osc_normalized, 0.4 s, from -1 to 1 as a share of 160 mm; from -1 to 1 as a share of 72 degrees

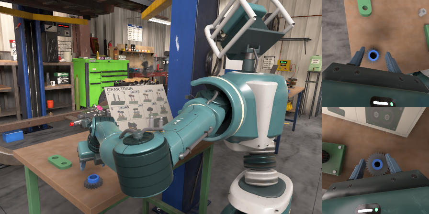R 438 -273 932, 55 20 -81, 35 -94 0, 58. L 389 365 936, 55 -20 -81, -35 -94 0, 59. Base. Camera -213 778 1305, 60 -77 -22, -78 -62 4

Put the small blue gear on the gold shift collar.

[0.000, 0.000, 0.000, 0.000, 0.000, 0.000, -0.06, 0.003, 0.001, -0.052, 0.000, 0.000, 0.000, -0.07, 0.000, 0.000, 0.000]
